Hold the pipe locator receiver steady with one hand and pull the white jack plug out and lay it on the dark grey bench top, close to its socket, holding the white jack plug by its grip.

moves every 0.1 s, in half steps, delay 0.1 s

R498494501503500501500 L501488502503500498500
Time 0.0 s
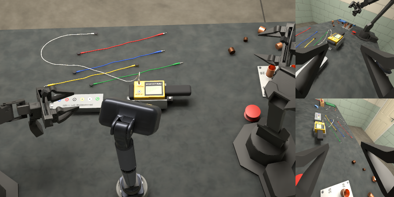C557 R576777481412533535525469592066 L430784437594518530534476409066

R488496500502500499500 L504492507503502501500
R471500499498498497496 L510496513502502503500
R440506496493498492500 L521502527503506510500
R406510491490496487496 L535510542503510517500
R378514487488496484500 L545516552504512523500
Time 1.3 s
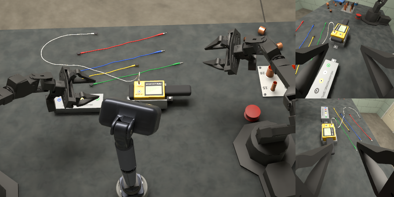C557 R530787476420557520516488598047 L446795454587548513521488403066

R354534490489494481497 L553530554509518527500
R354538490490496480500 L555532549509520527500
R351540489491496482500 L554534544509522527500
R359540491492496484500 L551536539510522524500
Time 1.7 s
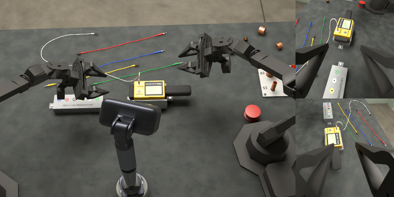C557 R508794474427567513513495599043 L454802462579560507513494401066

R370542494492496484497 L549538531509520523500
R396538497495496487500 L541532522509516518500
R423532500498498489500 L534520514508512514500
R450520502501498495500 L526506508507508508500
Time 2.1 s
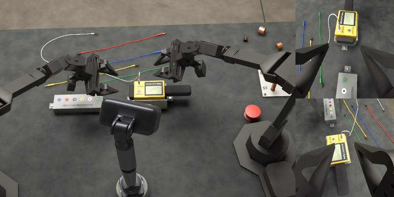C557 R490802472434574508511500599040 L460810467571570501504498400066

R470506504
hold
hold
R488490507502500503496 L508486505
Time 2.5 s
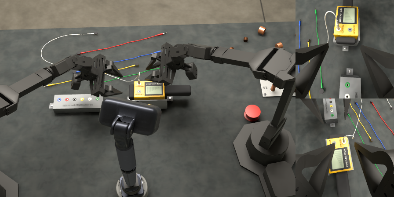C557 R487805471436576507510499599040 L462812467569572501501499400066

R485498509499502503500 L514494503501502497500
R477510509497502502490 L521504504499502498500
R468524510497502502500 L533516504498502497500
R461536509494504501495 L540526504496502498500
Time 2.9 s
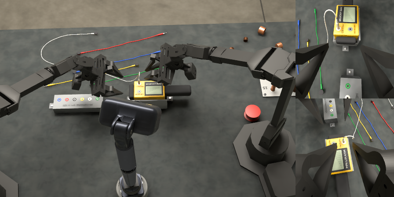C557 R485807472436577506511501599030 L463814467569573499501498400066

R458540509494504501500 L544530504495502496500
R458538509494502501500 L544526504
R466528509494502501500 L537518503498502497500
R472516508 L530506503500502496460
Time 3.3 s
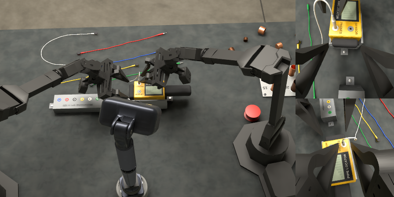C557 R481815472437578504513506599025 L468821467568573496499495400066

L522496506501500495460
L515488505502500496460
R487490505 L512486504502500496490
L509486504502500496490
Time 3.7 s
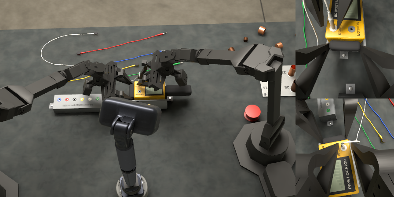C557 R479817473438578502513508599025 L470823467569573495499494400060

L509486504502500496490
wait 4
R490486503502500503490
R491486501502500503475
L511492503
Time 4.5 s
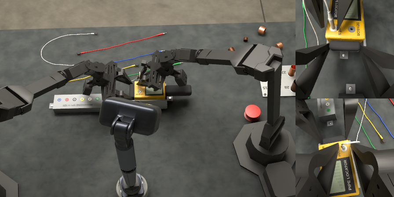C557 R479818473438578502513508599015 L470823467569573495499494400060

R491484501 L511496503
R494470501 L511498503
R493454500
R493440500
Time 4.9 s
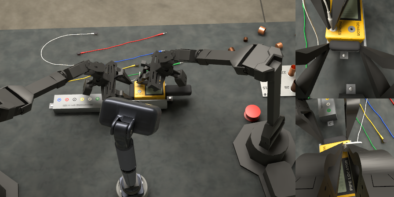C557 R478818472438579502513508599006 L470823467569572495499494400060

R490424499
R488412500505498509500
R486402499
R484392500
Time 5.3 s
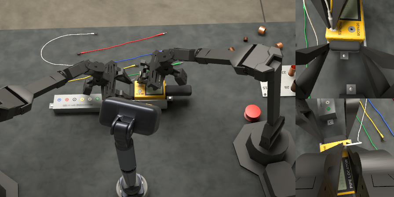C557 R479817472441581501513509599006 L470822467570572495499494400060

R483384499
R483376499
R482382497
R490416499
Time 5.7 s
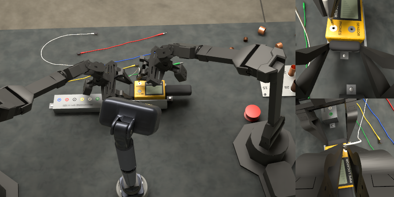C557 R478808472440580501513509599006 L470823467569572495499494400060

hold
R494444501
hold
hold
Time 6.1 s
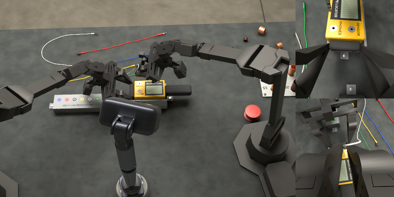C557 R478805472440580501513509599006 L470823467569572495499494400060

R504454519506494506508
R519462535506488499500
R540484562506480490500
R553516580504476479500
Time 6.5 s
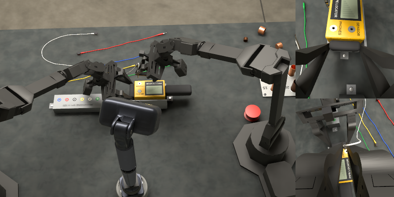C557 R480804474441580499509507599006 L470823467569572495499494400060

R556560583503472470500
R554590575502470468500
R543608556501468467500
R531614540502468468500
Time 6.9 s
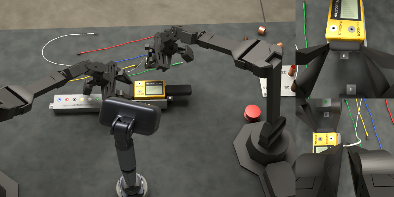C557 R488813485455589492494506600007 L470823467569572495499494400060

R517600525501474474500
R506580515502480480500
R495558508502488487500
R485544502501492495500
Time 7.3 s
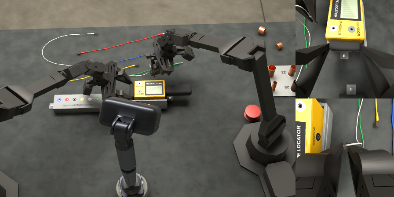C557 R492830489470594487482508598007 L470823467569572495499494400060

R479536501
R484540500
R490534503
hold
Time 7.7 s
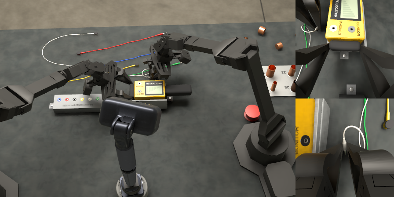C557 R490836488471595486480508598007 L470823467569572495499494400060

hold
R496516505502500499513 L510498501502500499510
hold
hold
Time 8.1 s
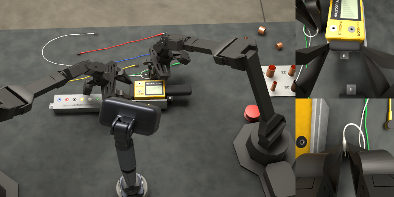C557 R490835487471595486479508597015 L470824467569572495499493400066

R494480506503500505500 L504466507506500494500
hold
R494480506505500504494
hold
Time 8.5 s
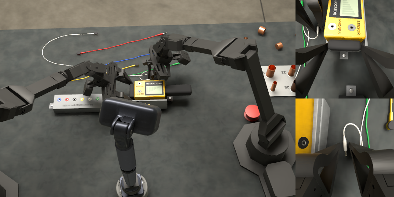C557 R489835487471595485479509597019 L471824467569572494499494400066

hold
hold
hold
hold
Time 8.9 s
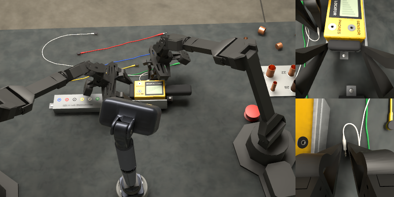C557 R489835487471595486479508597012 L471824467569572494499494400066

hold
hold
hold
hold
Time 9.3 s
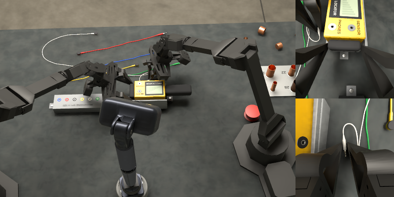C557 R489835487471595486479508597012 L471824467569572494499494400066

hold
hold
hold
hold
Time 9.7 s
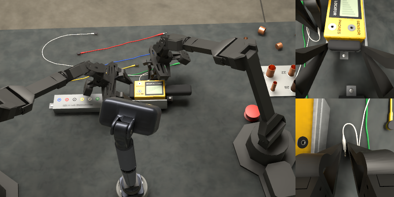C557 R489835487471595486479508597012 L471824467569572494499494400066

hold
hold
hold
hold
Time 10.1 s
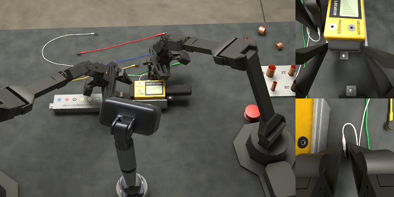C557 R489835487471595486479508597012 L471824467569572494499494400066

hold
hold
hold
hold
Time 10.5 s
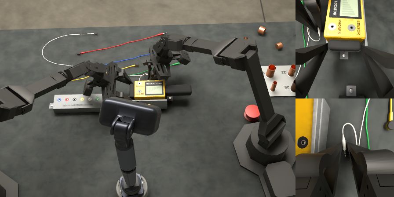C557 R489835487471595486479508597012 L471824467569572494499494400066

hold
hold
hold
hold
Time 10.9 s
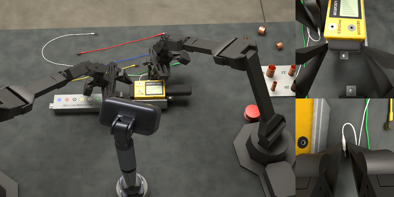C557 R489835487471595486479508597012 L471824467569572494499494400066

hold
hold
hold
hold
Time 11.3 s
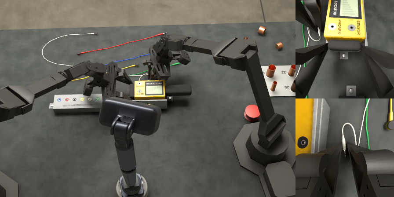C557 R489835487471595486479508597012 L471824467569572494499494400066

hold
hold
hold
R494456506501502509507 L494450506
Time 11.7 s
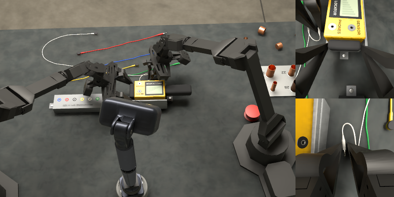C557 R489835487471595486479508597012 L471824467569572494499494400066

R494430506496502516500 L482430506
R498394508492500526500 L467404508
R499358514493500535500 L457376510
R506336522493502539500 L451358511
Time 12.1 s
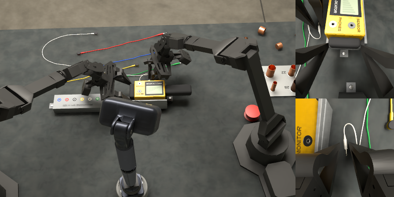C557 R490832487467592480479513597019 L468821467569572494499492400066

R516330527492502542513 L449356512
R529336534494502541500 L449358507
R539346535493502539517 L450364506
R539370530496502533500 L458378504
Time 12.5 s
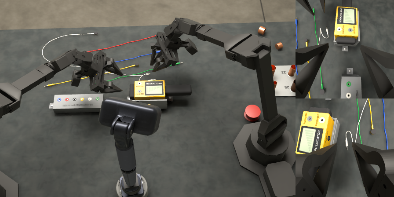C557 R493814490452583473477518596036 L460808469569572493499492400066

R533392524499502526500 L468394505
R519418516 L481412504
hold
R501446506509500511500
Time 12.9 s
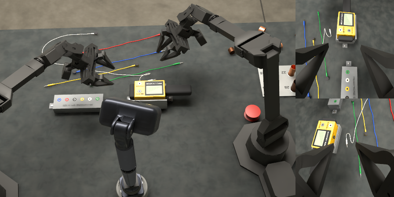C557 R499805493443577469476521595045 L455800469569572493499491400066

hold
hold
hold
hold
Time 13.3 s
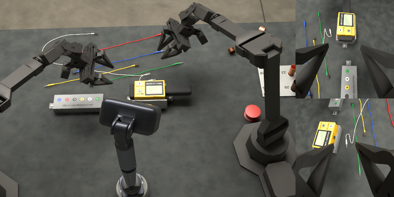C557 R499804493443576469476520595045 L455800469569572493499491400066

hold
hold
hold
hold
